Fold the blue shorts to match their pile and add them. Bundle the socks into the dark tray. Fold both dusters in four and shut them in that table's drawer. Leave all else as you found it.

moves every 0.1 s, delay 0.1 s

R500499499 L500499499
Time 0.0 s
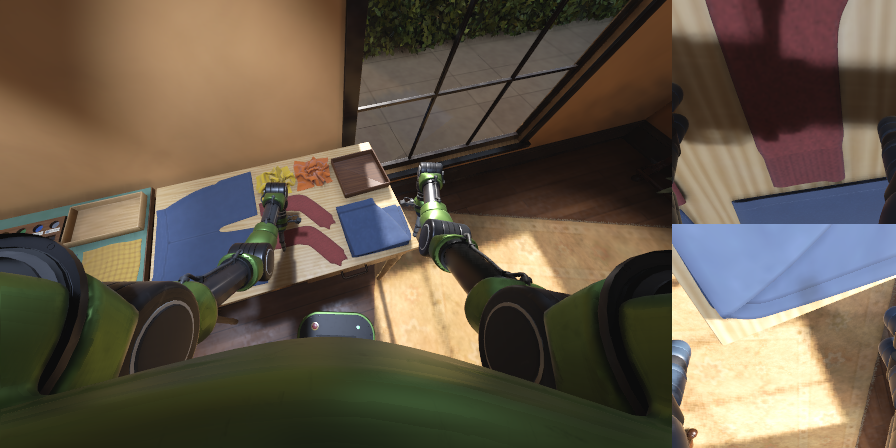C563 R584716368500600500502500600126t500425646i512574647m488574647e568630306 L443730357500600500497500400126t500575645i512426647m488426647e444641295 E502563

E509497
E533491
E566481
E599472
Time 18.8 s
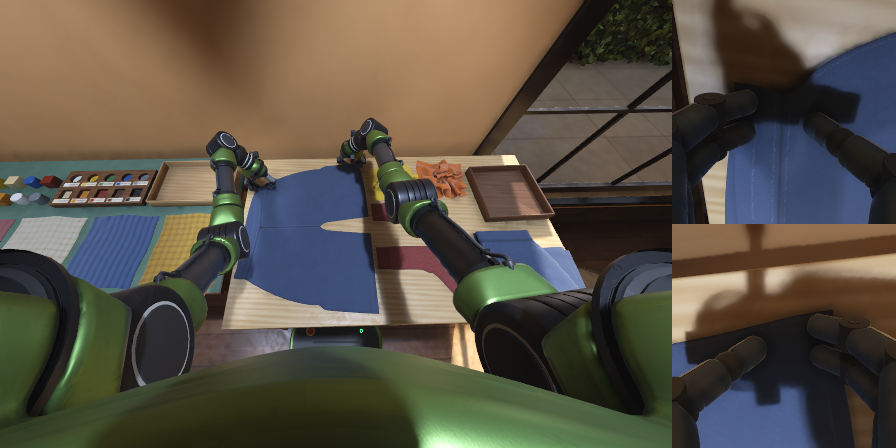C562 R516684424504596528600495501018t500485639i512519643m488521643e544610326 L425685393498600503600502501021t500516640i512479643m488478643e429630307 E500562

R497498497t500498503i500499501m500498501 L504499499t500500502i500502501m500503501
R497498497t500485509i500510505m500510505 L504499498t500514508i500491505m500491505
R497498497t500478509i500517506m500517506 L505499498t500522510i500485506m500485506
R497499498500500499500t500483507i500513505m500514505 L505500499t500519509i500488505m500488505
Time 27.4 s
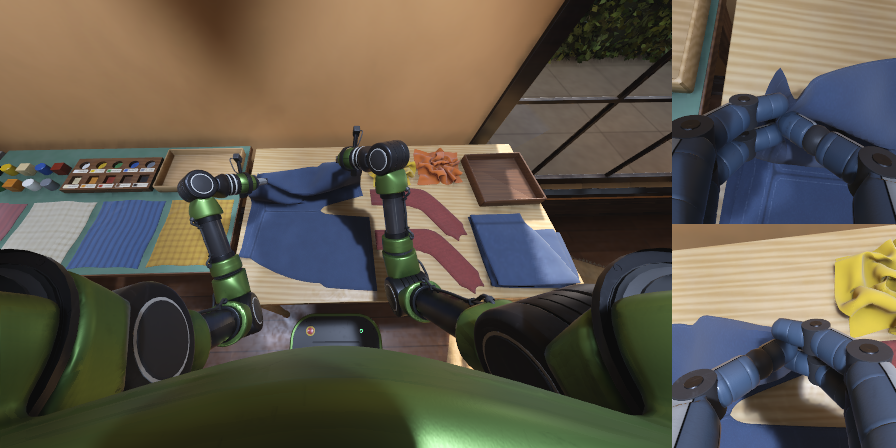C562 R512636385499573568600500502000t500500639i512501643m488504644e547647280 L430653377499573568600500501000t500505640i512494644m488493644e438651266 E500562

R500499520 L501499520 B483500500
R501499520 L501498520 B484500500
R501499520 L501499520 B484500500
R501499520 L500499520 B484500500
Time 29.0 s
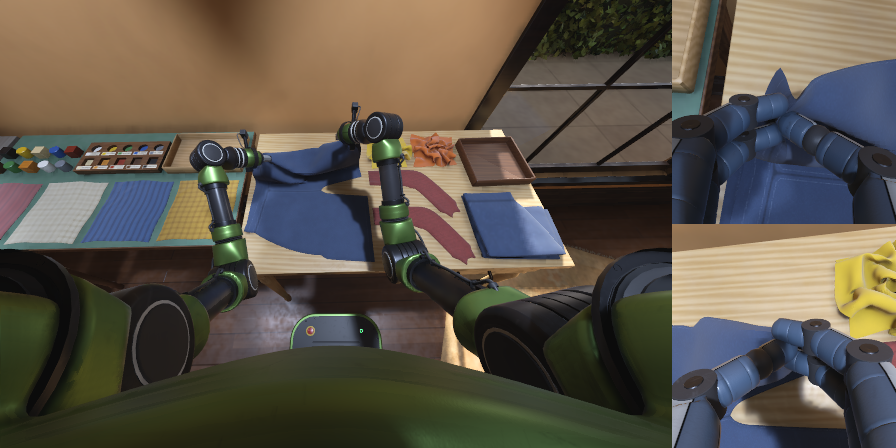C562 R511636410499573568600500502000t500500639i512501643m488504644e545637298 L430652402499573568600500502000t500505640i512494644m488493644e434644286 E500562

R500498505 L501499504 B496500500
R500498503 L501498503 B497500500
hold
R501500500
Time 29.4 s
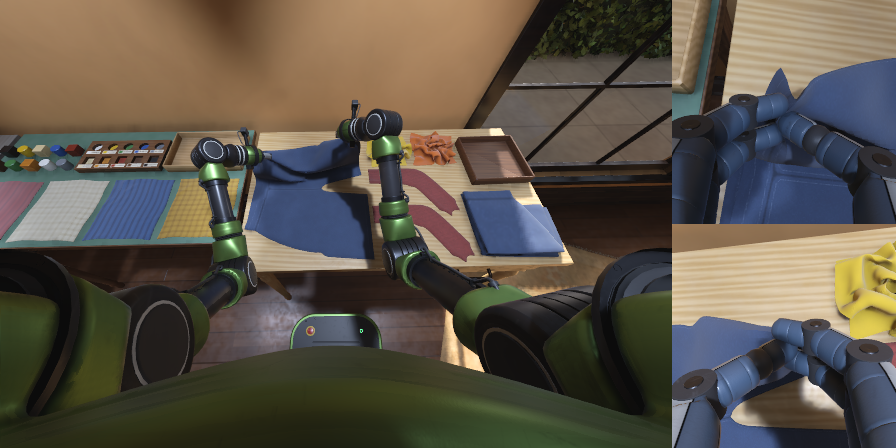C562 R511635412499573568600500502000t500500639i512501643m488504644e545636300 L429652404499573568600500502000t500505640i512494644m488493644e434643288 E500562

hold
hold
hold
hold
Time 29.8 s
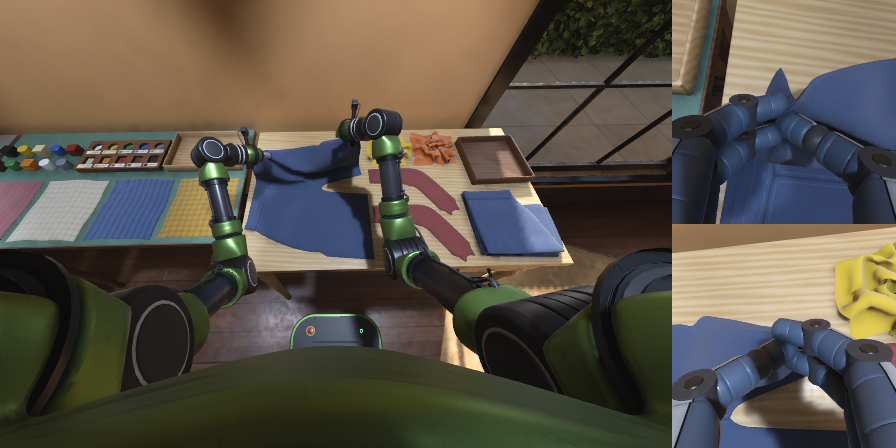C562 R511636412499573568600500502000t500500639i512501643m488504644e545636300 L429652404499573568600500502000t500505640i512494644m488493644e434643288 E500562

hold
R503496495502500500500 L499497496502500500500
R506492490505500500500 L497496493505500500500
R509487483508500500500 L495494489508500500500
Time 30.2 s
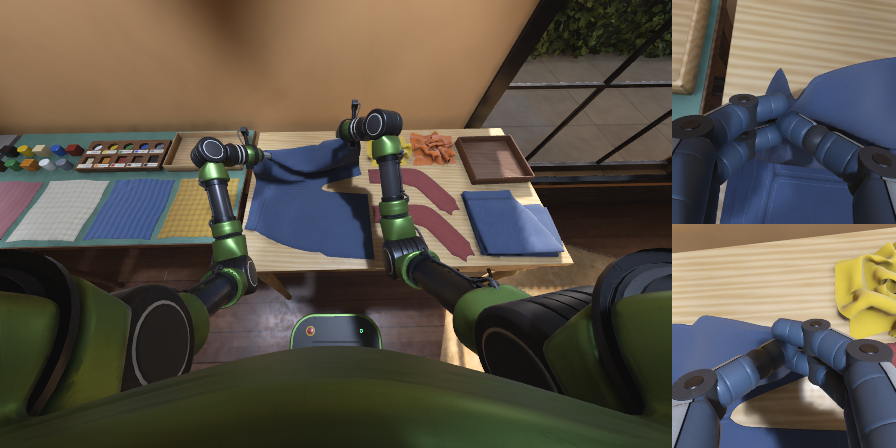C562 R512635412499573569600500502000t500500639i512501643m488504644e545636299 L429652404499573568600500502000t500505640i512494644m488493644e434643287 E500562

R512483478511500500500 L493492486511500500500
R514481475512500500500 L492491484512500501500
R514480474513500500500 L492491483513500501500
R514481474513500500500 L492491483513500500500
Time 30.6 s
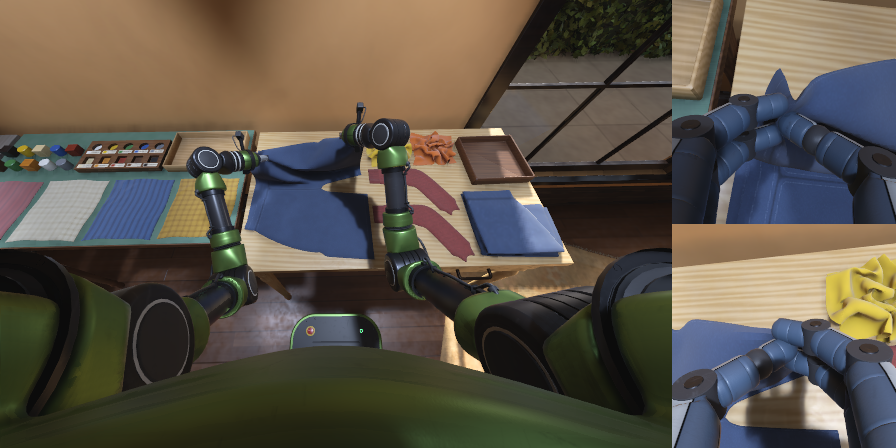C562 R515630406499565576600500502000t500500639i512501643m488504644e547641292 L427650400499565576600500501000t500505640i512494644m488493644e434646281 E500562

R514481474513500500500 L492492483513500500500
R515481474513500501500 L492492484513500500500
R515481475512500501500 L492492484513500501500t500479488
R512484479511500500500 L493492486511500501500
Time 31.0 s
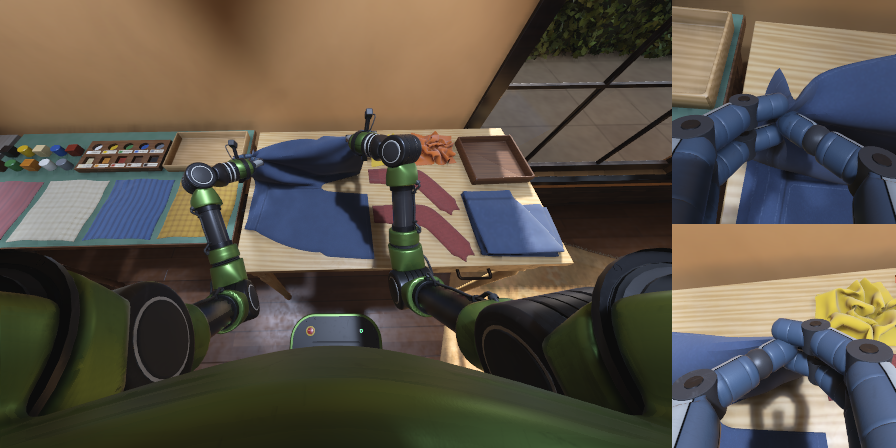C562 R520623397499552585600500502000t500500639i512501643m488504644e550646282 L424647395499553585600500501000t500505640i512494644m488493644e435649272 E500562

R509487484508501500500 L494494489509500500500
R506492490505501500500 L496496494
Ri500484491 Li500519490m500520489
R502499498501500500500t500490507i500504504m500504504
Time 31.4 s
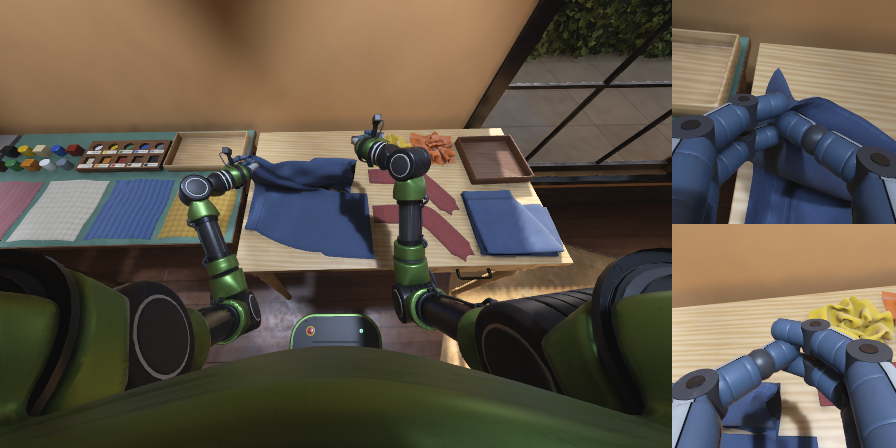C561 R523619392499543590600500501000t500502639i512501643m488501643e551649275 L422645392499543590600500501000t500504641i512494644m488493645e437651266 E500562

R501499499t500492507i500503504m500503504
Rt500493506
Rt500499501i500497499m500497498
Rt500511494i500488494m500487493
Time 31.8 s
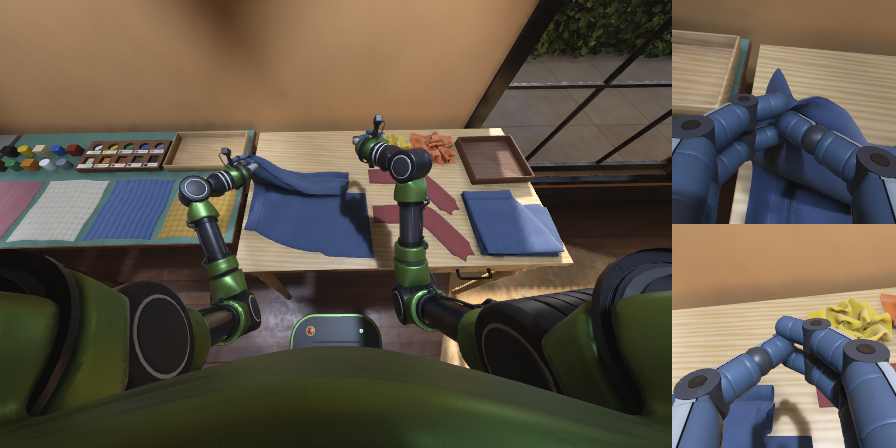C562 R523618391499542591600500501000t500498643i512503646m488503647e551649274 L422645391499542591600500501000t500504641i512494644m488493645e437651266 E500562

Rt500506497i500492496m500492496
R500502499499500500500t500502498i500495497m500495497
R499506500496500500500t500498501i500500499m500500499 L501500498
R498512501493500500500t500487503i500511501m500511501 L501501498499500500500
R496518502490500500500t500487504 L501501497
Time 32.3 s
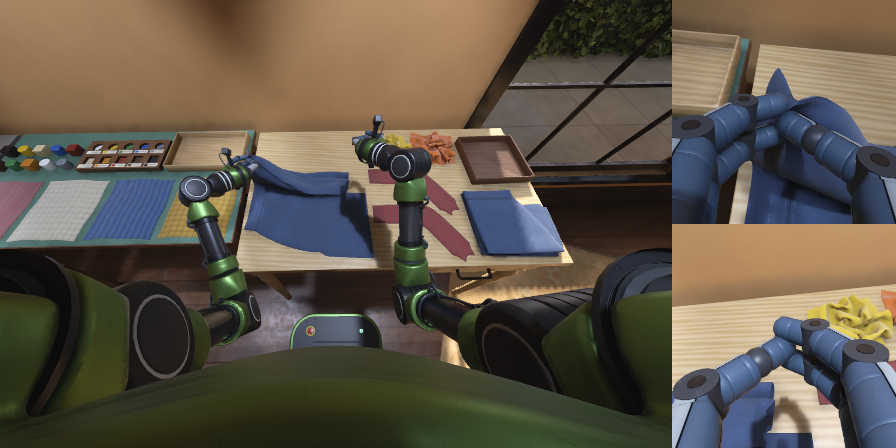C562 R523620392499545590600500501000t500499642i512502646m488503646e551649275 L422645391499542591600500501000t500504641i512494644m488493645e437651266 E500562

R495522503488500500500t500484503i500514501m500513501 L501501498499500500500
R495523503486500500500i500508501m500508501 L501502497499500500500
R495524503486500500500t500491500i500509500m500509500 L501502497498500500500
R495523503486500500500t500495500i500505500m500505500 L501502497
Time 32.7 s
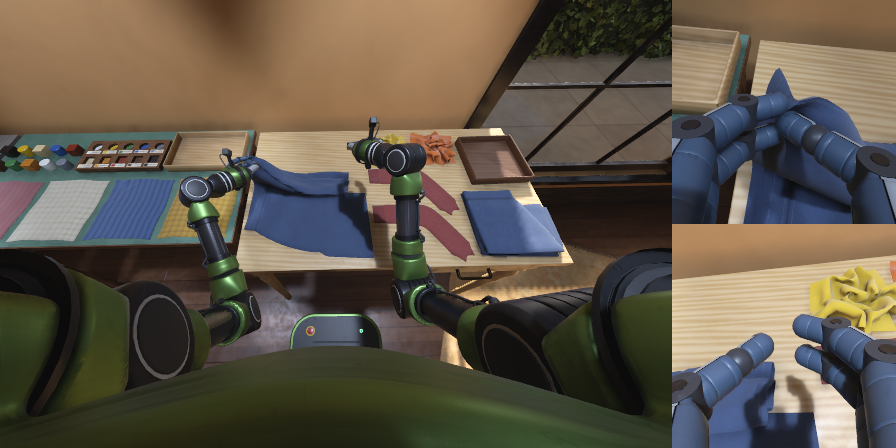C562 R522628393499557582600500501015t500484645i512515647m488515647e551648278 L422646391499544590600500501000t500504641i512494644m488493645e437651266 E500562

R495524502486500500500t500491501i500509500m500509500 L501502498498500500500
R495524502486500500500t500495500i500504500m500504500 L501502498
R495524503486500500500t500492501i500509500m500509500 L501502498
R495523503486500500500t500497500i500503500m500503500 L501502497499500500500
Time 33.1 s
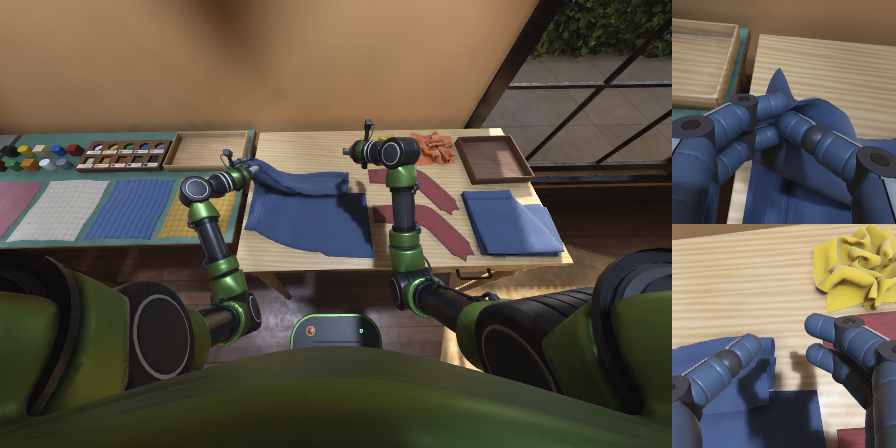C562 R520637394499570572600500501030t500476645i512523647m488523647e550646282 L422647390499546589600500501000t500504641i512494644m488493645e437651266 E500562

R495523503486500500500t500492500i500509500m500509500 L501502497498500500500
R496524503486500500500t500496500i500504500m500504500 L501502497
R496524503486500500500t500492500i500508500m500508500 L501502498498500500500
R496524503486500500500t500496500i500504500m500504500 L501502498
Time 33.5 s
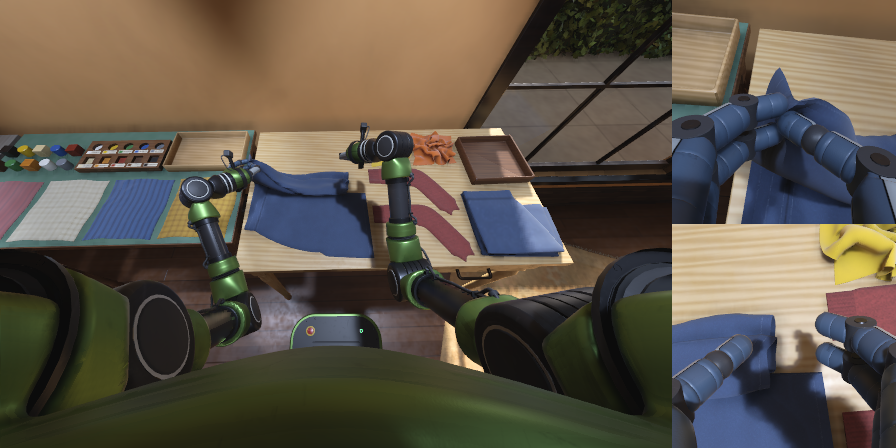C562 R518645395499581559600500501044t500469645i512530647m488530647e548644288 L422648390499547588600500501000t500504641i512494644m488493645e437651265 E500562

R495523504486500500500t500492500i500508500m500508500 L501502497498500500500
R495524504486500500500t500496500i500504500m500504500 L501502497
R496521503488500500500t500492500i500508500m500508500 L501502497
R497517502490500500500t500493500i500507500m500507500 L501501498499500500500
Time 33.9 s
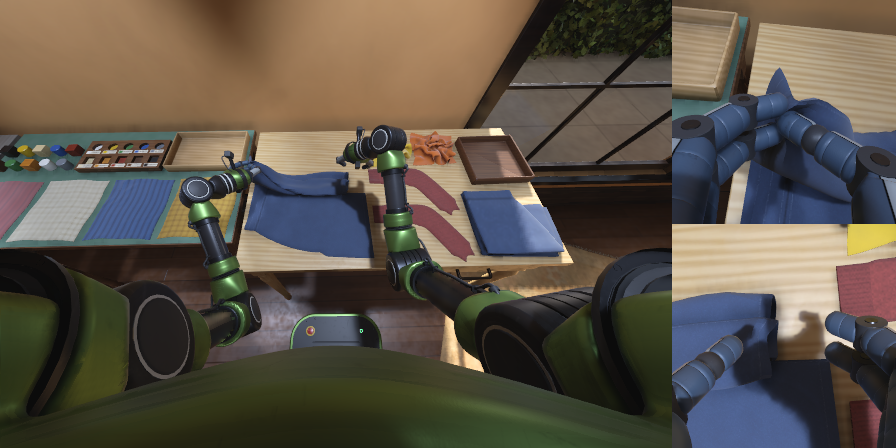C562 R516654396500590544600500501057t500462645i512536647m488536647e547641293 L423649389499549587600500501000t500504641i512494644m488493645e437651265 E500562

R498511501494499500500
hold
R500501499499500500500
hold
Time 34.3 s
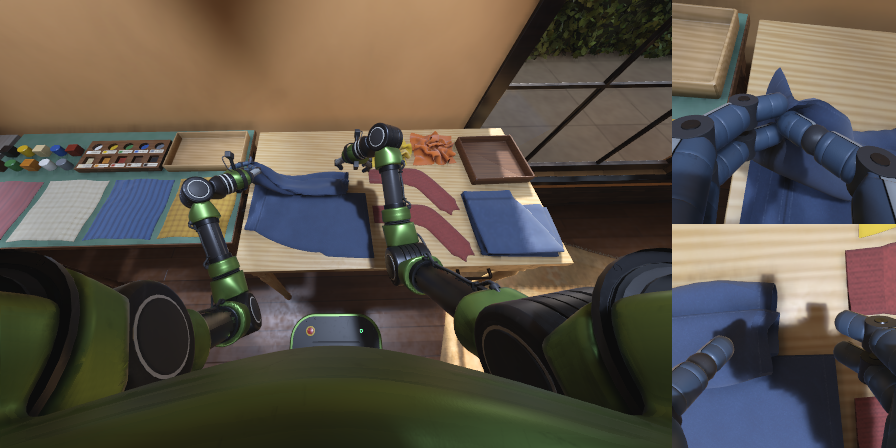C562 R515658397499593538600500502069t500456645i512542647m488542647e547639296 L423650389499550587600500501000t500504641i512494644m488493645e437651265 E500562

hold
R499500499
R494501500498500500500
R486504501495500500500
R477508503491500500500
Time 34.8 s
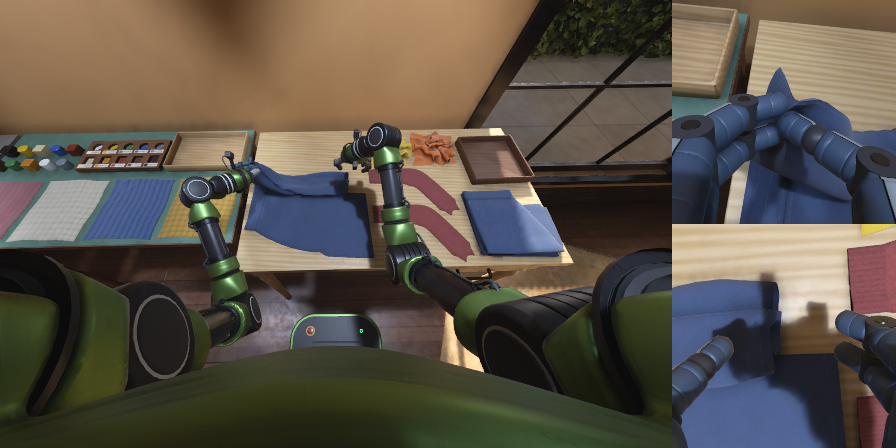C562 R514659397500593537600500501070t500456645i512542647m488542647e546638297 L423650389499550587600500501000t500504641i512494644m488493645e437651265 E500562

R470513503488500500500
R468516504487500500500
R471519503487500500500
R476521502486500500500
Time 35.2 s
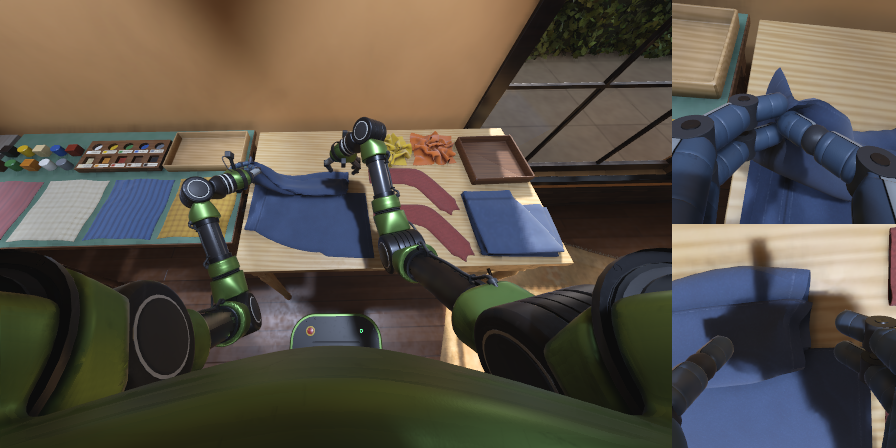C562 R504664398500597523600500501070t500456645i512542647m488542647e542633303 L423650389499550587600500501000t500504641i512494644m488493645e437651265 E500562

R481523501486500500500
R485526500488500500500
R489528500491500500500
R494526499493500499500
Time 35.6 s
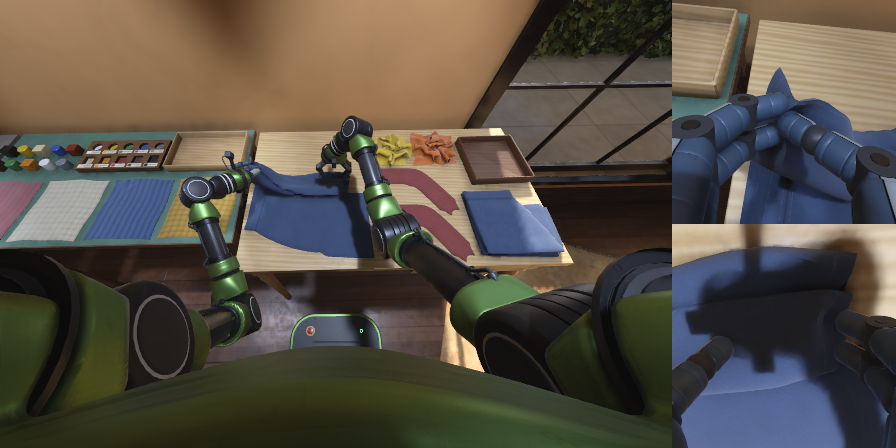C562 R497672398501600507600499501070t500456645i512542647m488542647e538626310 L423650389499550587600500501000t500504641i512494644m488493645e437651265 E500562

R497521499
R499513499497500500500
R500506499499500500500
hold
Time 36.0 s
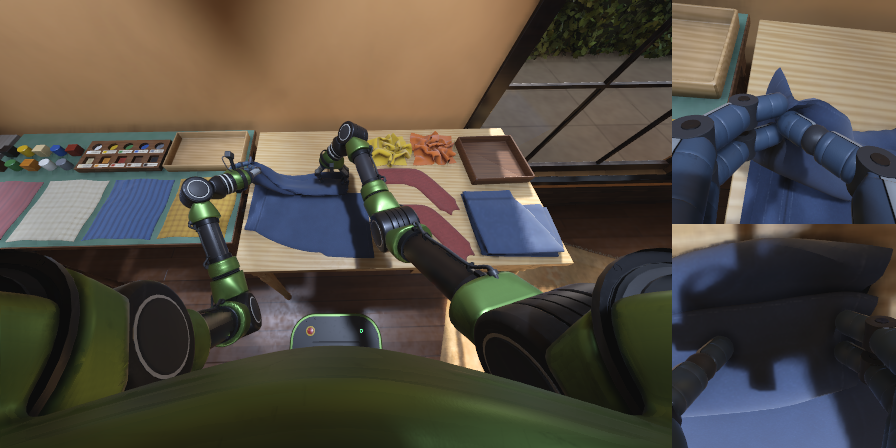C562 R496679398501600502600499501070t500456645i512542647m488542647e537623314 L423650389499550587600500501000t500504641i512494644m488493645e437651265 E500562

hold
hold
R501503499
R501507499 L501499499
R501507499
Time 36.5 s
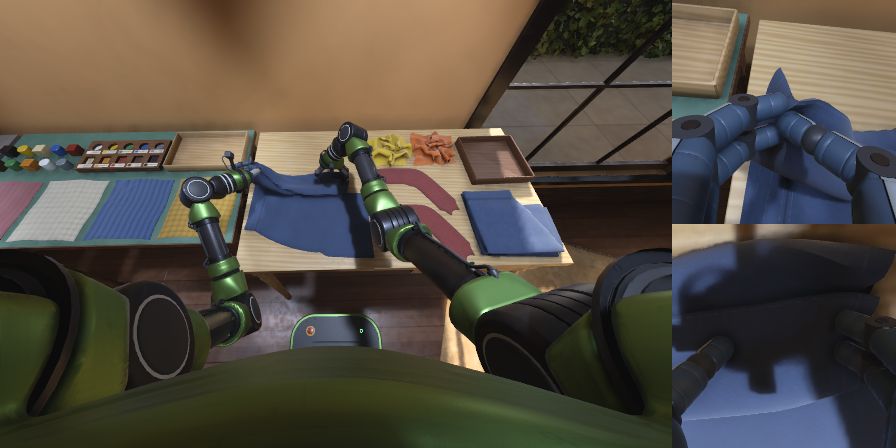C562 R496680398501600502600498501070t500456645i512542647m488542647e536622314 L423650389499550587600500501000t500504641i512494644m488493645e437651265 E500562

hold
hold
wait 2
R501501499
R501502499
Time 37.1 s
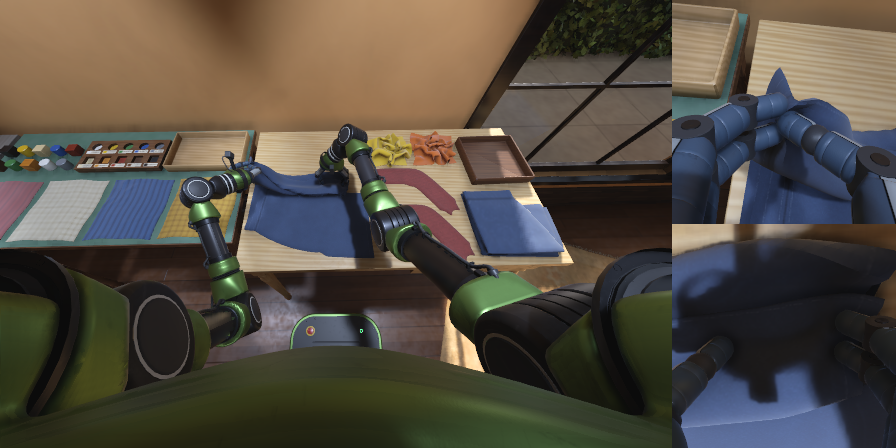C562 R496682398501600502600499501070t500456645i512542647m488542647e536622314 L423650389499550587600500501000t500504641i512494644m488493645e437651265 E500562

hold
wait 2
R501501498m500501500
hold
Rt500509499i500493499m500493499
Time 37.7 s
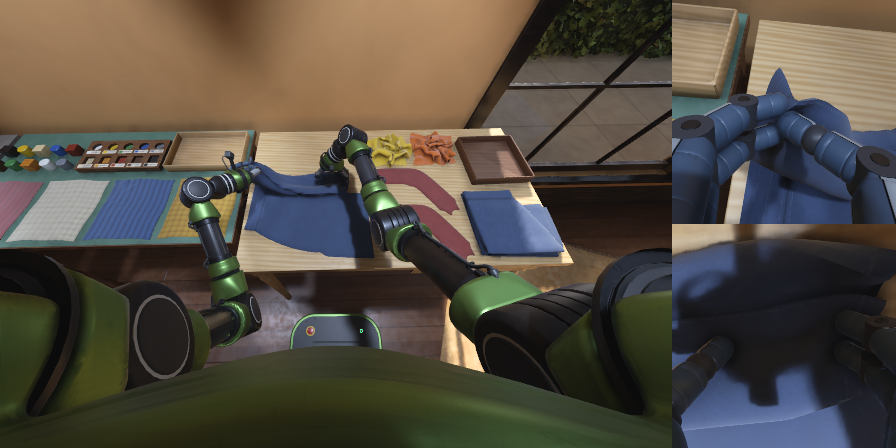C562 R496683398501600502600499501070t500456645i512542647m488542647e537622314 L423650389499550587600500501000t500504641i512494644m488493645e437651265 E500562

Rt500519497i500486498m500486498
R500500499t500526495i500480497m500480497
Rt500519496
Rt500510499i500490499m500489499
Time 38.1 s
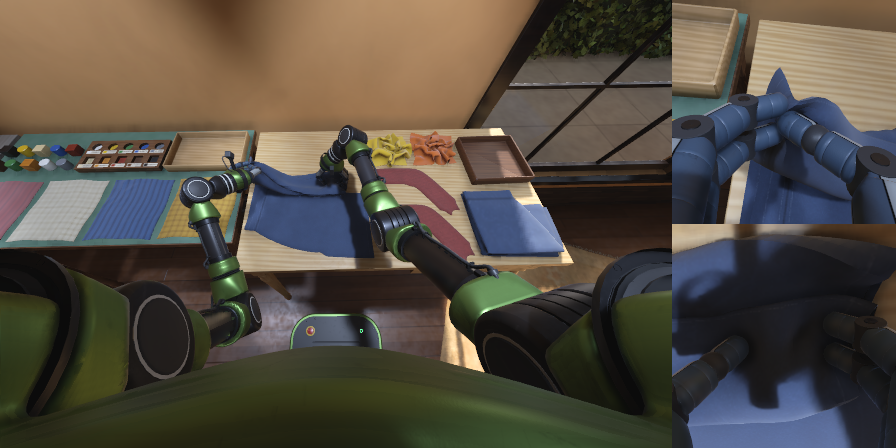C562 R496683398501600502600498501043t500471643i512531645m488532645e537622314 L423650389499550587600500501000t500504641i512494644m488493645e437651265 E500562

Rt500502501
Rt500498502i500499501m500498501
Rt500492503i500505502m500505502
Rt500486503i500512502m500511502
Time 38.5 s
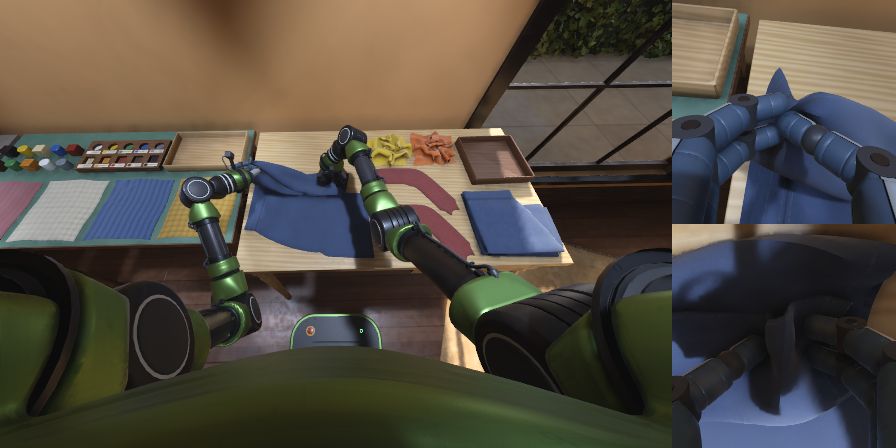C562 R496683398501600502600498501026t500480643i512522644m488522645e536622314 L423650389499550587600500501000t500504641i512494644m488493645e437651265 E500562

Rt500485502i500513502m500513502
Rt500487501m500512501
Rt500491500m500509500
Rt500494500m500507500
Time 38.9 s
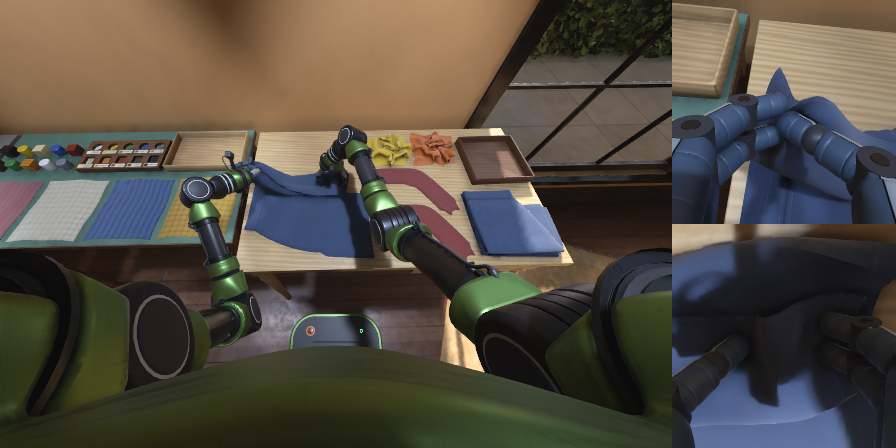C562 R496683398501600502600499501051t500465645i512534647m488533647e536622314 L423650389499550587600500501000t500504641i512494644m488493645e437651265 E500562

hold
R501500499t500505499i500496499m500496499
Rt500520496i500486497m500484498
Rt500532491i500476494m500474495
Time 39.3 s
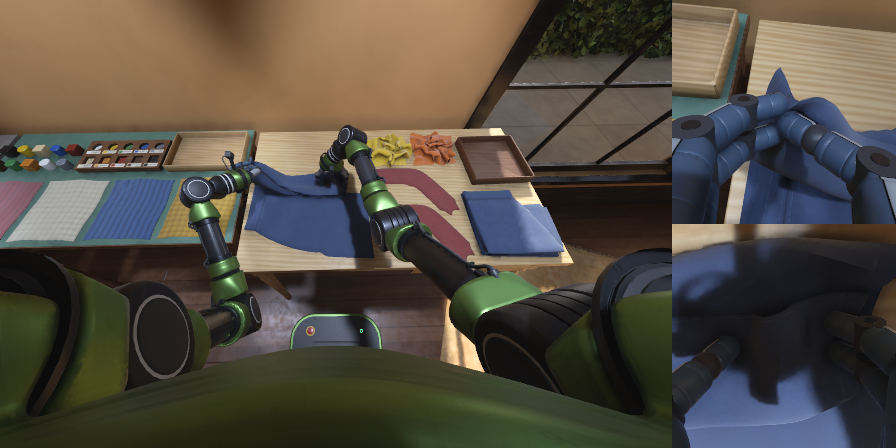C562 R496683398501600502600498501059t500461645i512535647m488538646e536622314 L423650389499550587600500501000t500504641i512494644m488493645e437651265 E500562

Rt500532489i500475493m500473493
Rt500522492i500480494m500479494
Rt500508499i500490499m500490498
Rt500500503i500497501m500497501
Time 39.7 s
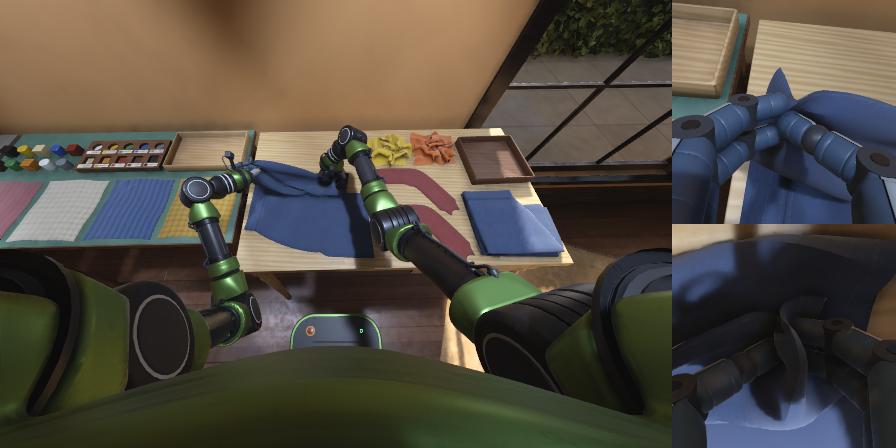C562 R496683398501600502600499501002t500493636i512511641m488512641e536622314 L423650389499550587600500501000t500504641i512494644m488493645e437651265 E500562

Rt500492505i500505503m500505503
Rt500483506i500514504m500514504
Rt500480506i500517504m500516504
Rt500484504m500515503
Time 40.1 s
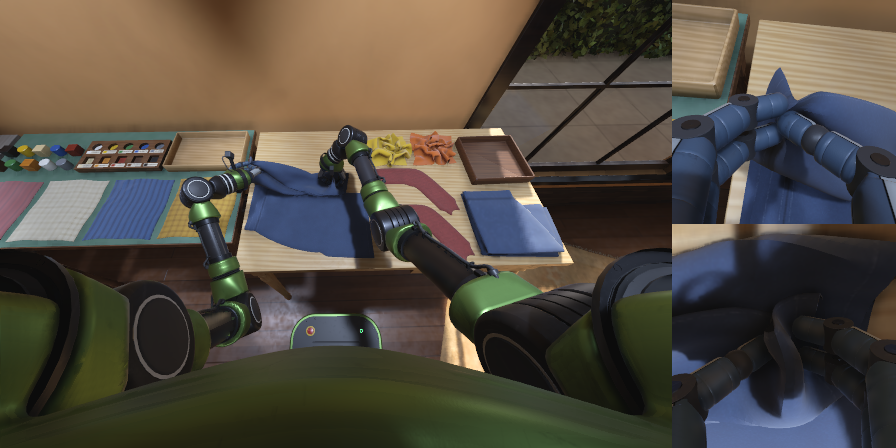C562 R496683398501600502600499501019t500482643i512517645m488518645e536622314 L423650389499550587600500501000t500504641i512494644m488493645e437651265 E500562

Rt500492502m500511502
Rt500496501m500508501
Rm500506501
Rt500503499i500497499m500498499
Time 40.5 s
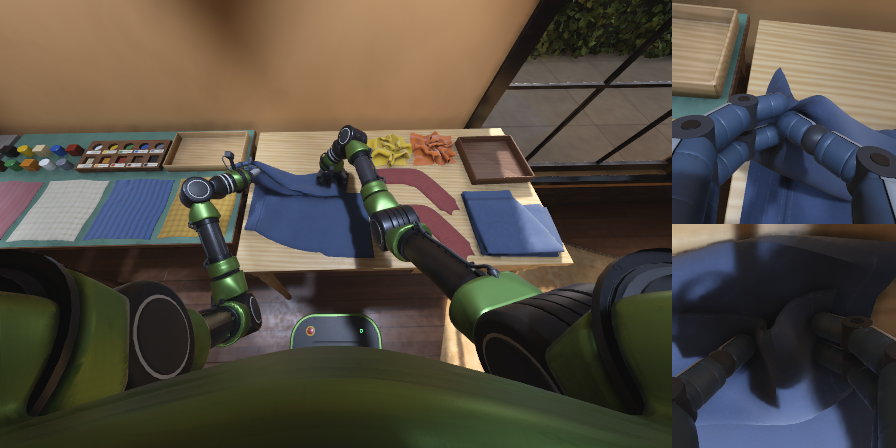C562 R496683398501600502600499501040t500471646i512527647m488529647e536622314 L423650389499550587600500501000t500504641i512494644m488493645e437651265 E500562

Rt500512497i500491498m500490498
Rt500520493i500485496m500483496
Rt500521492i500484495m500482495
Rt500520491i500483494m500481494
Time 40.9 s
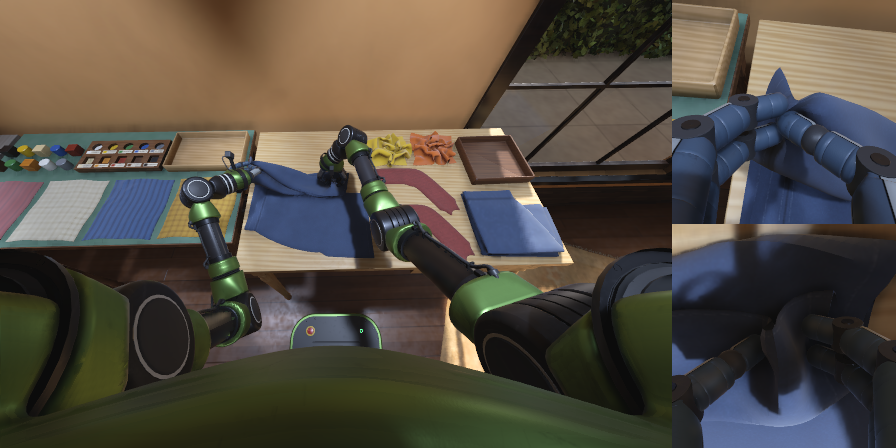C562 R496683398501600502600498501018t500484642i512517644m488520644e536622314 L423650389499550587600500501000t500504641i512494644m488493645e437651265 E500562

Rt500509497i500491498m500490498
Rt500500502i500498501m500498501
Rt500497504i500501502m500501502
Rt500496504i500502502m500502502
Rt500496503i500502502m500502502
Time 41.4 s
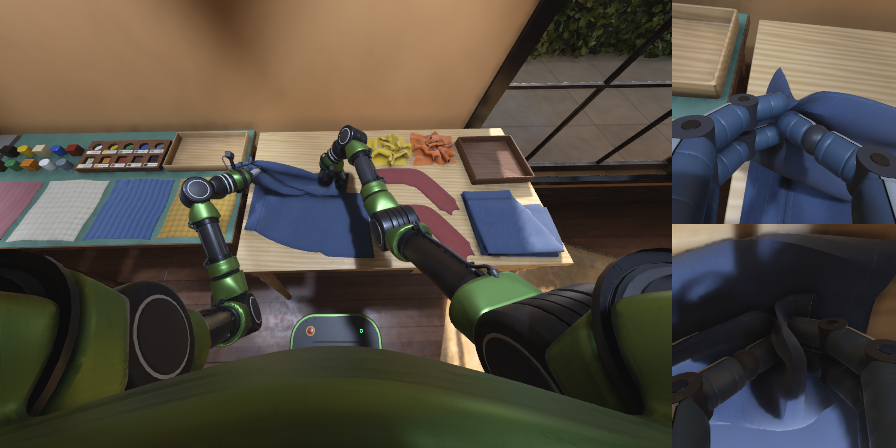C562 R496683398501600502600499501003t500491641i512511643m488512643e536622314 L423650389499550587600500501000t500504641i512494644m488493645e437651265 E500562

Rt500497502i500502502m500502502
hold
Rt500498501m500502501
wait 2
Rt500498501i500502501m500503501
Rt500495501i500505501m500505501
Rt500493501i500507501m500506501
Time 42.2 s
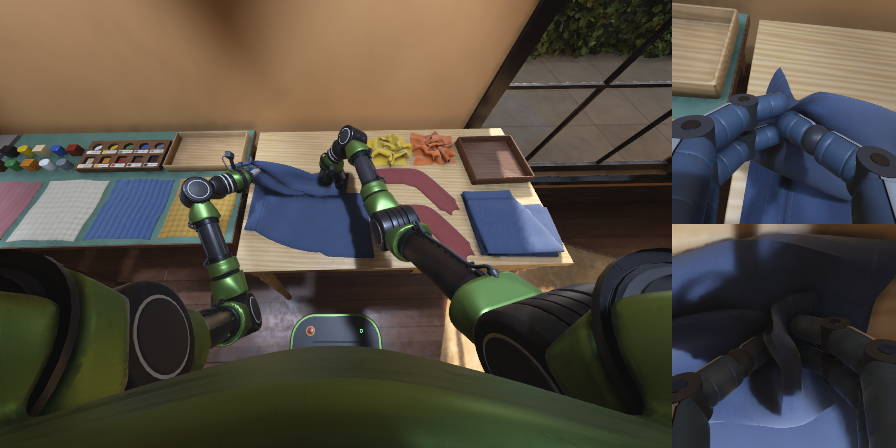C562 R496683398501600502600499501012t500485644i512513646m488514646e536622314 L423650389499550587600500501000t500504641i512494644m488493645e437651265 E500562

Rm500506501
Rt500495501m500505501
Rt500499500i500499499m500501500
Rt500506498i500494498m500496499
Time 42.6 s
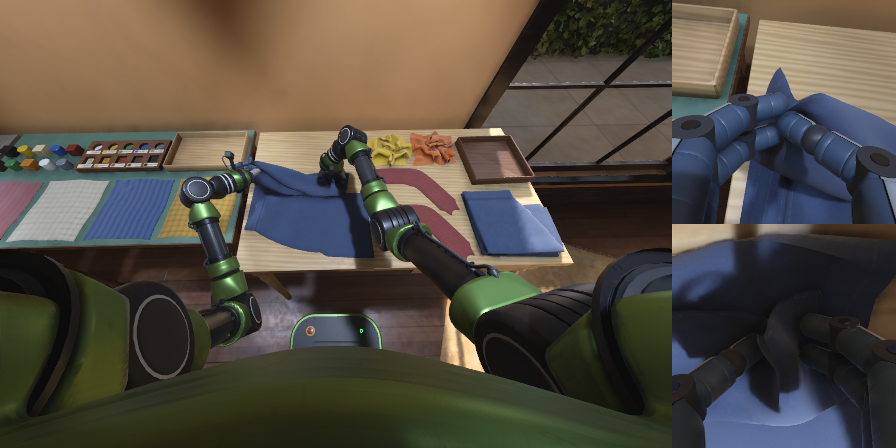C562 R496683398501600502600499501024t500478646i512520647m488519646e536622314 L423650389499550587600500501000t500504641i512494644m488493645e437651265 E500562

Rt500513496i500489497m500491498
Rt500518493i500486496m500486496
Rt500519491i500485494m500485494
Rt500517492i500486495m500485494
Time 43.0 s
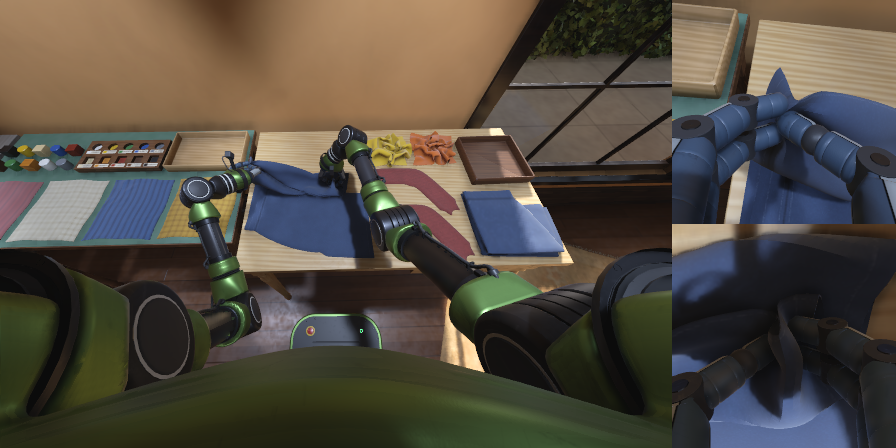C562 R496683398501600502600499501002t500491641i512509644m488510644e536622314 L423650389499550587600500501000t500504641i512494644m488493645e437651265 E500562

Rt500516492i500486494m500486494
Rt500520489i500483492m500483492
Rt500521488i500482491m500482491
Rt500521488i500482491m500481491
hold
hold
Rt500521488
Ri500482491
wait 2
R502493498502500501500
R503486498504500501500
R504477496507500501500
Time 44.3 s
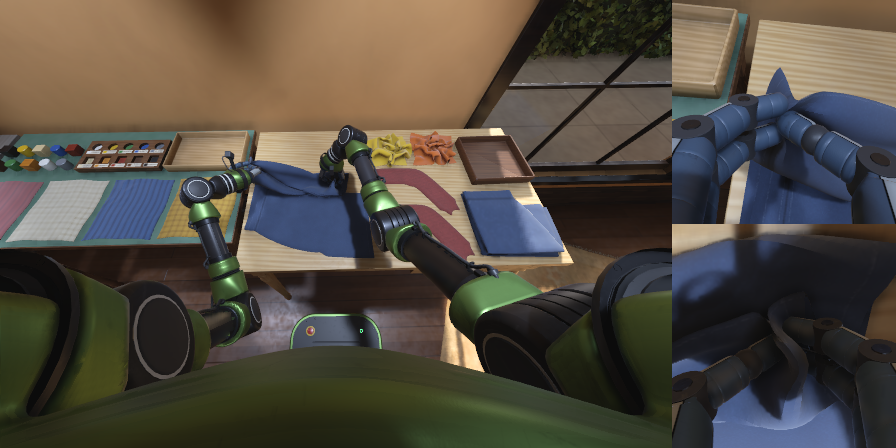C562 R496683398501600502600499501000t500493641i512508644m488509644e537623314 L423650389499550587600500501000t500504641i512494644m488493645e437651265 E500562

R505470496510500501500
R507467494513500501500
R509466494516500501500
R511466493517500500500
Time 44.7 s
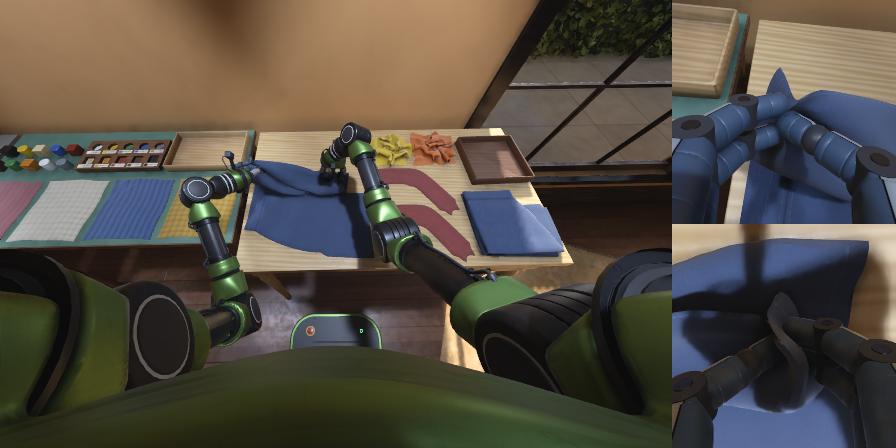C562 R497674398500599513600500501000t500493641i512508644m488509644e538629308 L423650389499550587600500501000t500504641i512494644m488493645e437651265 E500562

R512466493518500500500
R513466493518500500500
R514467493518500500500
R515467492518500500500
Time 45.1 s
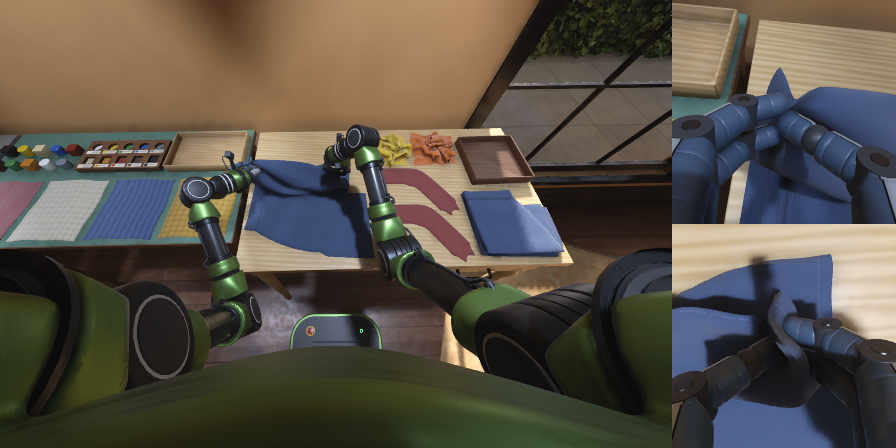C562 R501662396499594534600500501000t500493641i512508644m488509644e541637298 L423650389499550587600500501000t500504641i512494644m488493645e437651265 E500562

R516469492518500500500
R515473493515500500500
R512480495512500500500
R508488497
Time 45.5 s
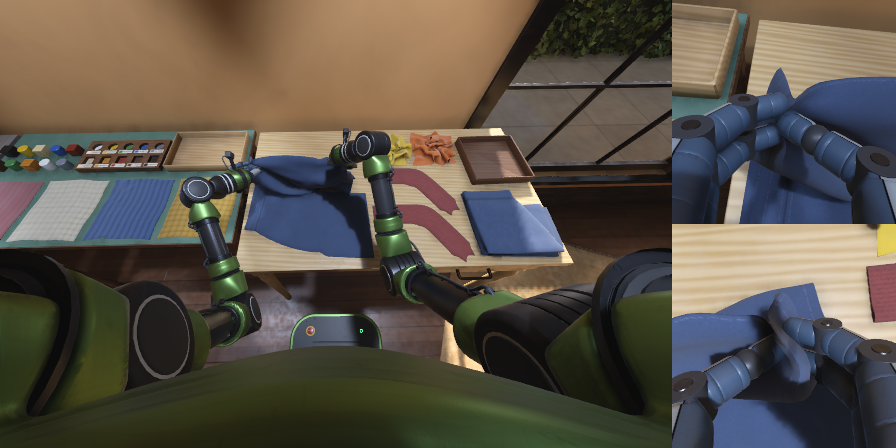C562 R506651394499585552600500501000t500493641i512508644m488509644e544642290 L423650389499550587600500501000t500504641i512494644m488493645e437651265 E500562

R504494498
hold
Ri500482491
hold
